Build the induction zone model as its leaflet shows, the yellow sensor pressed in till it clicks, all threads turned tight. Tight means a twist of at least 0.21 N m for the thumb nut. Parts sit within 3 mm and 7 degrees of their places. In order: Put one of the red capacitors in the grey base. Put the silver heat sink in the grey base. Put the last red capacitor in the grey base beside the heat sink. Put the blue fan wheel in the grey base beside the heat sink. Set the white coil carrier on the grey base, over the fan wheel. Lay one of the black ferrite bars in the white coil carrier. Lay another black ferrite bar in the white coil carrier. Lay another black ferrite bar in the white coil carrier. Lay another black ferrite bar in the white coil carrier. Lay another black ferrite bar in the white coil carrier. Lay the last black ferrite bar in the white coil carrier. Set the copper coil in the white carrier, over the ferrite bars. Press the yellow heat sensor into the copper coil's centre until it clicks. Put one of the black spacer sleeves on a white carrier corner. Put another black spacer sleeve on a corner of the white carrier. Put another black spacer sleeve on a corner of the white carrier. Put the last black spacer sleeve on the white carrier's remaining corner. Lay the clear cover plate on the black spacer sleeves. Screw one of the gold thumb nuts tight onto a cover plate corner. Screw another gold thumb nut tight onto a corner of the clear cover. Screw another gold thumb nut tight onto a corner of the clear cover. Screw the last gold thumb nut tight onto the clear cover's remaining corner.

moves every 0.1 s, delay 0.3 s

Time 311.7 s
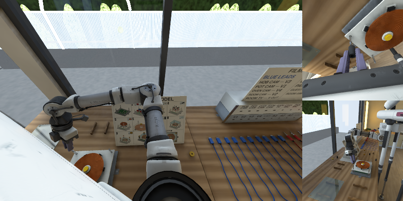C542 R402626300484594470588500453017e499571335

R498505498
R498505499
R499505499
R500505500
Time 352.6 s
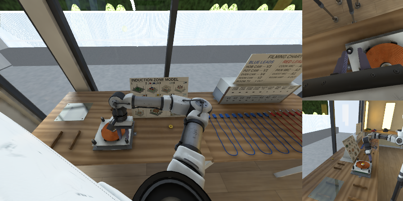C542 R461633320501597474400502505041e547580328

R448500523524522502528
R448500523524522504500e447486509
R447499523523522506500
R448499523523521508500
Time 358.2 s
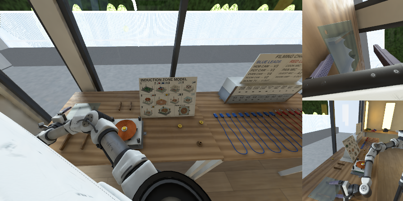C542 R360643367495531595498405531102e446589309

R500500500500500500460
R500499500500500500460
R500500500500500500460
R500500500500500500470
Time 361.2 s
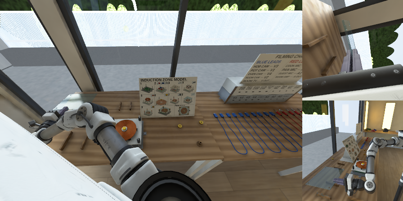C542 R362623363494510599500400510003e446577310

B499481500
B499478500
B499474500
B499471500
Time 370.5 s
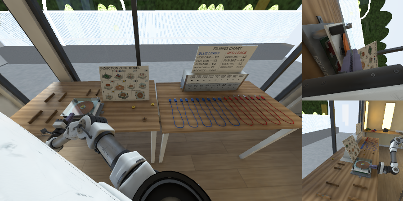C542 R364638364495499600500400499003e443590306

hold
R500501500
hold
hold
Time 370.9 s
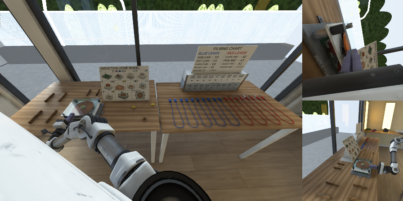C542 R364638364494499600500400499003e443590306

R500500500500500501510
R500500499
R501499496
R501499491500500500500
R501499481
R501499474
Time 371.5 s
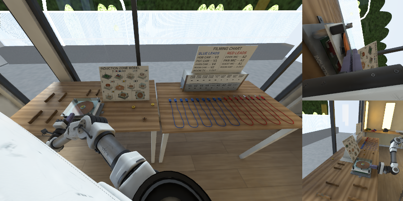C542 R364638363494499600501400499012e443590306

R502492482
R505484496498500499531
R515477508492500494500
R525474514485500489500
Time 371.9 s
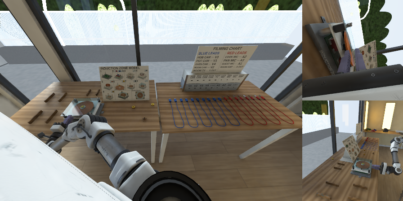C542 R364638355494499600500400499013e442587306

R535472519480499485500
R539474520477497484500
R539475519477495484500
R536477516479495486500
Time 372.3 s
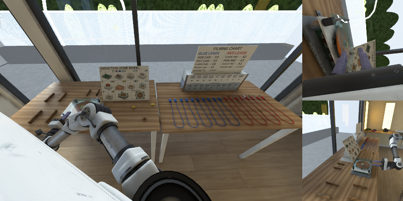C542 R374626360494519598486403518044e455571317

R528483512484496489500
R518489508489497493500
R508494505
R503498502498500499500
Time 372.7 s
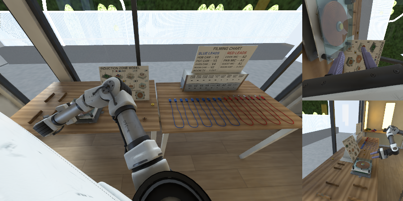C542 R388617366494545589467415541044e475555325

hold
hold
hold
B502502500
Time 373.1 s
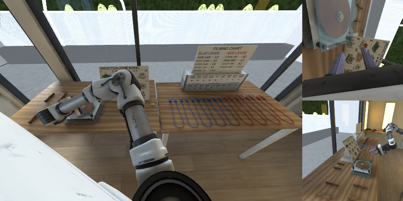C542 R391615368495552585462420546044e478553326

B505506500
B508511500
B511516500
B514520500
B517524500
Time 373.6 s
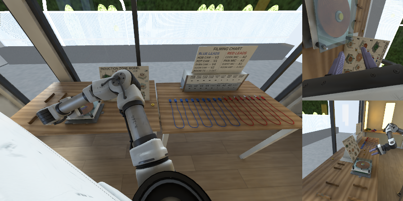C542 R391615368495552585463420546044e477553327

B520527499
B523531499
B525534500
B527537500
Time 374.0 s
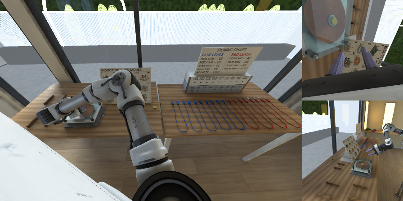C542 R391615368495552585463420546044e477553328

B528539500
B530541499
B531542499
B532543499
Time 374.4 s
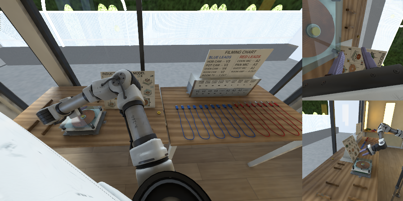C542 R391615368495552585462420546044e476553328

B532544500
B533544500
B532544500
R500500500 B532543499
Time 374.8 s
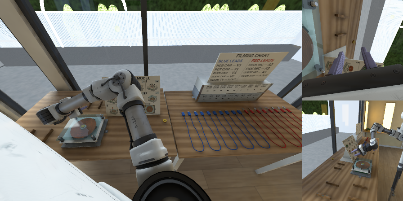C542 R391615368495552585462420546044e476553328

B531542499
B529540499
B527538500
B526535500
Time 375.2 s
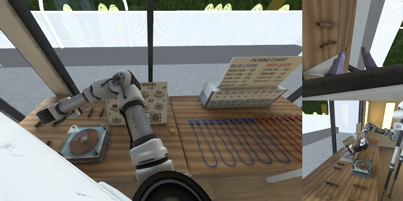C542 R391615368495552585462420546044e477553328

B524533500
B521529499
B519525499
B516521500
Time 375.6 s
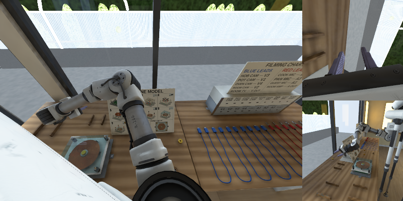C542 R391615368495552585462420546044e477553328

B513518500
B509514500
B506509500
B503504500
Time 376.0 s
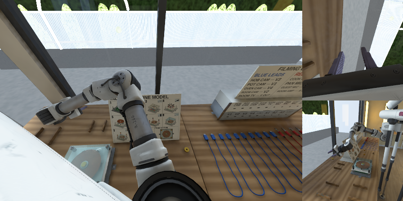C542 R391615368495552585462420546044e477553326

hold
hold
hold
hold
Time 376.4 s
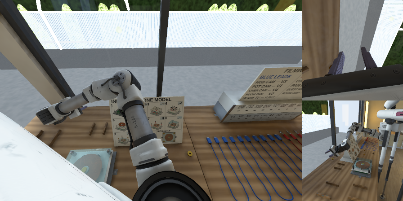C542 R391615368495552585462420546044e478553326

hold
hold
R502502502499500498500
R507506505497500495500
R514510509494500492500
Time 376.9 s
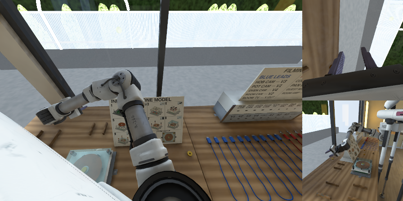C542 R391615368495552585462420546044e478553326

R521514513491500489500
R527519516488500486500
R532523517485499484500
R535524517482497484500
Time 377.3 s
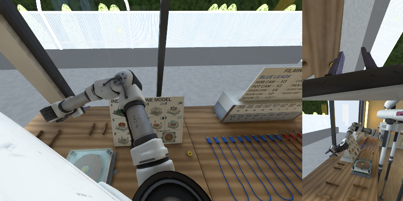C542 R396619371501559581454429553044e480553327

R538525516479496484500
R539525514476494486500e519504506
R538524512475492489500e519504506
R536521510475491492500e521504505
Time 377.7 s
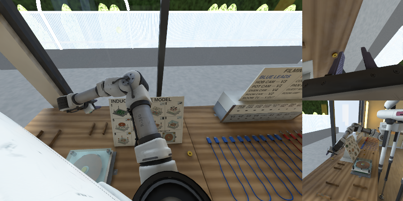C542 R411630379515576564438457565044e487556330

R533520507475490496500e521506505
R529516506477489499500e521508505
R525512506479488502500e520507504
R521510506481489505500e519506503
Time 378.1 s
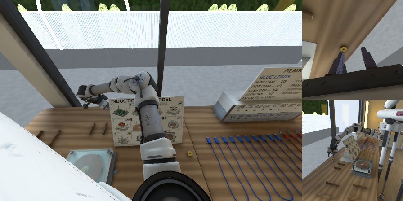C542 R427639383519592535425490566044e496558332

R517507506484490507500e517505502
R514504505488491507500e514504502
R511502505491493507500e513503501
R508501504494495506500e511503501
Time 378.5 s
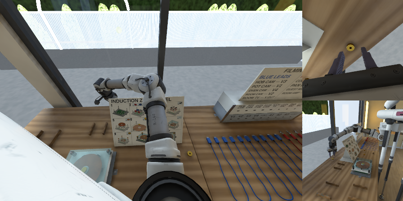C542 R436644386509599510415503553044e504561334

R505501503496496504500e506501500
Re502501500
hold
hold
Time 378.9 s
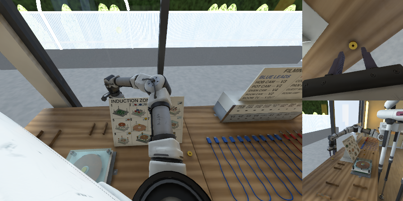C542 R440644387500600500411500545044e508562334

R501500500
hold
R500503500
R499509500
R499517500
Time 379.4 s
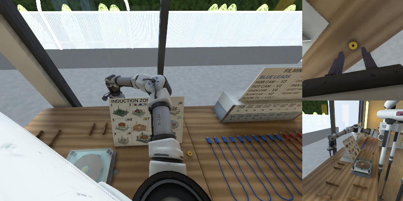C542 R440645387500600500411500545044e508562334

R500524501
R500525500
R499521500500500501500
R499514500500500501460
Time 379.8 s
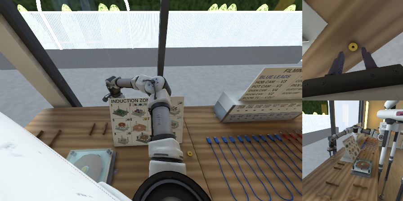C542 R440650388500600500411500545044e507566335

R500506500500500500460
R500501500500500500460
hold
R500500500500500500470
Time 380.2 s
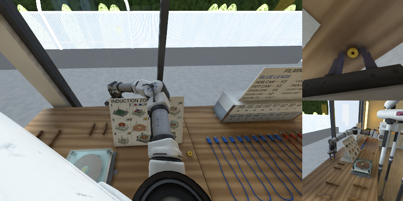C542 R439657388500600500411500545044e507570335

hold
hold
hold
R499492499
R496484495500498500500
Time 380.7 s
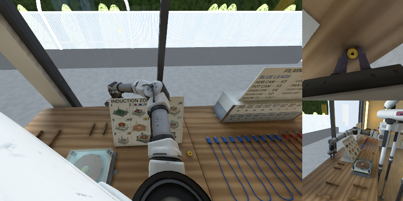C542 R439657388500600500411500545027e507570335

R487479484500491500500
R478479471500484500500
R472478464500481500500
R469476461500479500500e490479495
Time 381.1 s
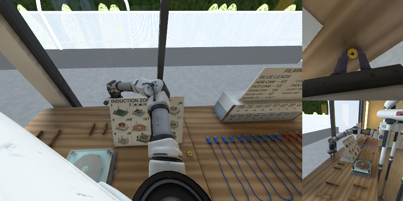C542 R437652385500600500408500540027e507566335

R468475460499479500500
R469475460499478500500
R472476458499477500500
R476477455500476500500
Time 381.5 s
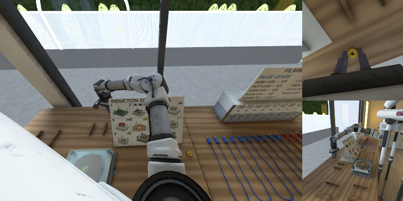C542 R424642368500600500401500511027e503558333

R485479451500475500500
R495481449500473499500e506495499
R508485449499472500500e516497500
R519490450499473500500e524503502
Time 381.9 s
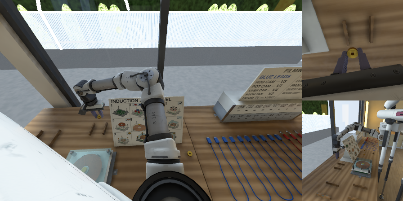C542 R414632349500600501403500475027e500552331

R529494454499475500500e531508503
R535497457499477499500e534505501
R539499459499478499500e534498497
R541500460499478500500
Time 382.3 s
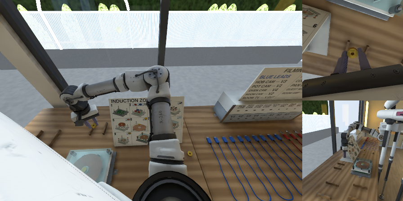C542 R421627328499600501420500439027e510553332

R539500462499480500500
R535501466499482499500
R524506476499488499500
R513509487499494500500
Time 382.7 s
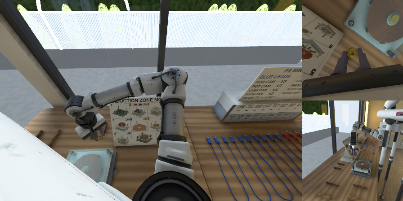C542 R438626311499600501444500417027e524551330

R505507495499498500500
hold
hold
hold
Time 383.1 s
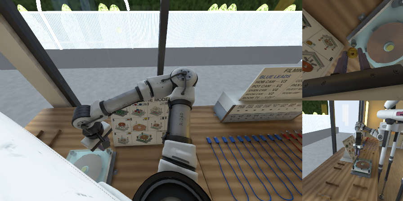C542 R445629304499600500454500411027e529552329

R500501500
R500503499
R500505498
R500505497
R500505497
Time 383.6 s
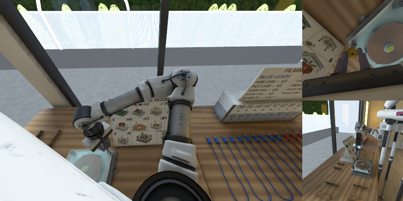C542 R445630304500600500454500411027e529553329

R500505498
R500505499
R500505499
R500505499
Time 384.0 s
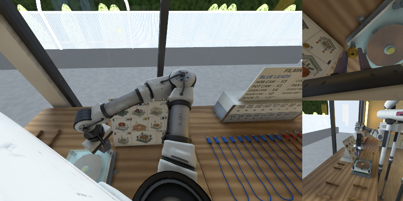C542 R445632303500600500454500411027e528554330

R500504500
R500504500
R500505500
R500506500
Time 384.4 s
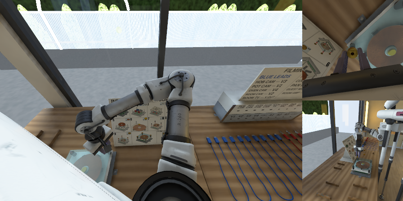C542 R445634302500600500454500411027e528555330

R500506500
R500500500
hold
hold
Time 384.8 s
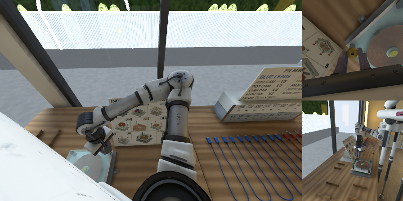C542 R444635303500600500454500411027e527556331

hold
hold
hold
R501500500500522500504
R501500500500545500500
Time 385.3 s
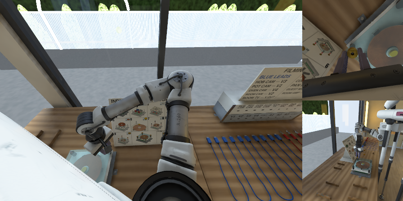C542 R445635302500600500454500411027e528555331

R501500500500555500500
R500500500500555500500e501505501
R500500500500555499500e499507502
R500500500500555499500
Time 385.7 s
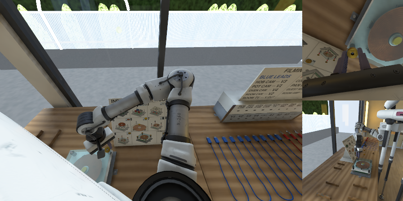C542 R445635303499600500416499446027e528553330

R500500500501555499500
R500500500501555499500e498495499
R500500500501555499500e502510504
R500500500500555500500
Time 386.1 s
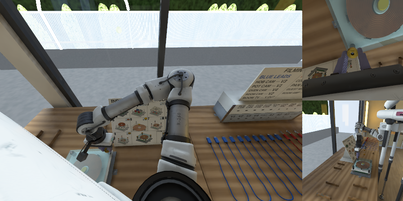C542 R445635303499600500403499524027e527552330

R500500500500556500500
R500500500501556500500
R500500500501555499500e499502501
R500500500500555499500e501511503
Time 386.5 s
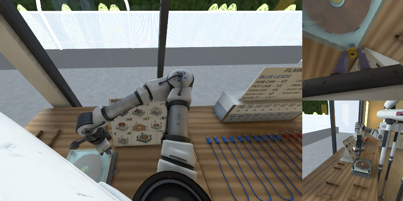C542 R445635302500600500451500587027e527553330

R500500500501555500500
R500500500501555500500
R500500500501555500500e498491498
R500500500501555499500e499505502
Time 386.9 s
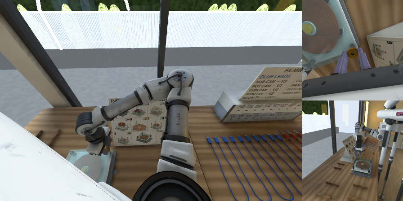C542 R445635302501600500530500595027e527554330

R500500500501555499500e501509503
R500500500501555499500
R500500501501555499500
R500500501501555499500e499494499
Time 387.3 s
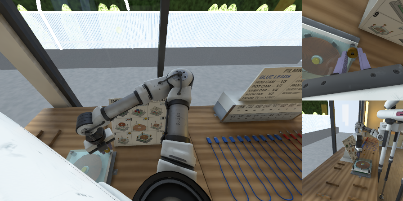C542 R445635302500600500594500534027e527554330

R500500501501556499500e501508503
R500500500500552499500
R500500500500533499500
hold
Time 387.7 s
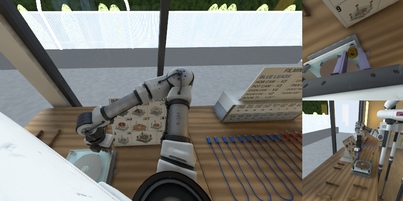C542 R445636302500600500593500464027e527554330

hold
hold
R501500500500500500510
hold
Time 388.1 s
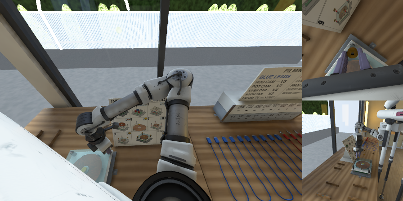C542 R445636302500600500579500439027e527553330

hold
hold
hold
hold
R500500500500487500500
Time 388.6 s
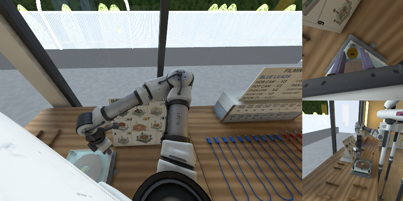C542 R445636302500600500579500439037e527553330

R500500501500464501500
R499500501500447501500e503514503
R500500500500442500500
R500500500499441500500
R500500500499441500500
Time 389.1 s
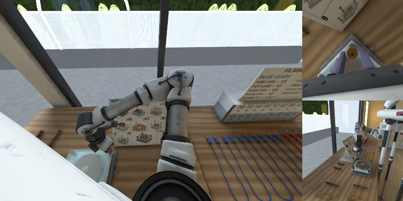C542 R445636303500600500595500469037e528556331

R500500500500441500500
R500500500500441501500
R500500500500441501500
R500500500499441500500
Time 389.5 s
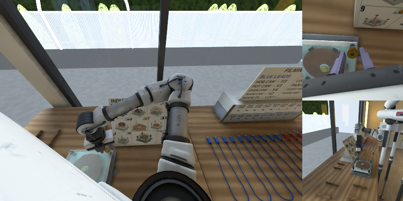C542 R445635302500600500585500553037e528560332

R500500500499441500500
R500500500500441500500
R500500500500441501500
R499500500499441500500
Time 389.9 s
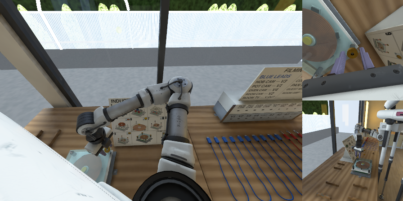C542 R445635303500600500514500599037e529564332

R500500500499441500500
R500500500500441500500
R500500500500442501500
R500500499499441501500
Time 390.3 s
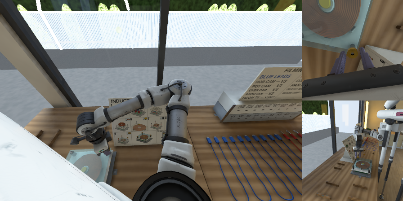C542 R445635303500600500433500574037e529567333

R500500500499441500500
R500500500500441500500
R500500500500441500500
R500500500500441500500
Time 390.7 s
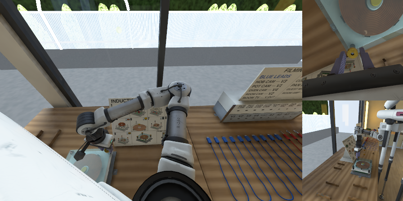C542 R445635302500600500401500486037e529569333

R500500500500441500500
R500500500499441500500
R500500500499454500485
R500500500500478500500
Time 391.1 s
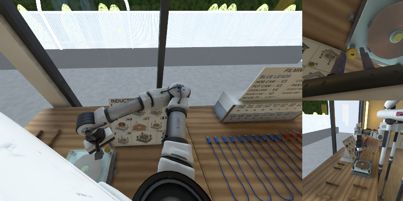C542 R445635302500600500438500421037e529571333

hold
hold
R500500500500500500500
hold
